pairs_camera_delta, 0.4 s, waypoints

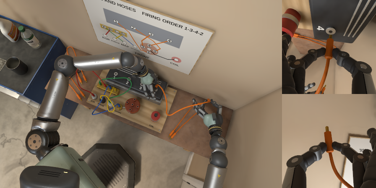R 358 43 1057, 3 -80 60, -98 10 18, 6, tips 0 -12 143, 23 78 145, 0 12 145, -23 78 145. L 86 -47 1183, 48 45 75, 35 -88 31, 8, tips 0 14 144, 23 -77 145, 0 -12 146, -23 -77 145. Base. Camera 1309, 0 -29 -96

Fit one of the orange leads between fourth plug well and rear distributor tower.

R: position x=+0 y=+0 z=+0 grip=-6 thumb thumb_x=+0 thumb_y=+36 thumb_z=-25 index index_x=+0 index_y=+1 index_z=+0 middle middle_x=+0 middle_y=-53 middle_z=-52 ring ring_x=+0 ring_y=+0 ring_z=+0 | L: position x=+0 y=+3 z=+6 grip=-8 thumb thumb_x=+0 thumb_y=-20 thumb_z=-9 index index_x=+0 index_y=+0 index_z=+0 middle middle_x=+0 middle_y=+28 middle_z=-15 ring ring_x=+0 ring_y=+0 ring_z=+0 | base forward=+0 left=+0 turn_left=+0.0
